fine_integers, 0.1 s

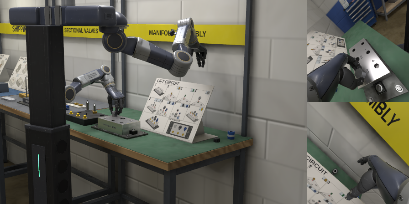R 604 -331 351, 0 0 -100, 100 -9 0, 96, tips 15 -12 123, 24 105 124, 6 106 125, -10 40 66, -21 39 60. L 437 67 90, 0 0 -100, 25 97 0, 26, tips 15 -25 124, 24 -65 126, 6 -67 125, -10 -42 58, -22 -41 53. Base. Camera -1381 -1355 571, 83 53 -18, 54 -84 0
60424,-33058,35076,23223,21138,5,9600,1507,-1227,12300,2396,10539,12435,609,10632,12533,-1007,4029,6629,-2139,3867,5991,43698,6713,8996,3941,31138,-7,2582,1476,-2514,12433,2354,-6522,12566,596,-6672,12525,-989,-4222,5820,-2182,-4127,5256,0,0,0

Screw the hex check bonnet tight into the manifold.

60397,-33074,35083,23231,21142,5,9600,1492,-1200,12307,2402,10541,12434,614,10632,12533,-1013,4049,6623,-2154,3892,5981,43579,6812,9038,9685,29870,-6,1066,1732,-3437,12228,2286,-6099,12477,608,-6379,12445,-989,-4322,5620,-2183,-4127,5157,-8,22,2
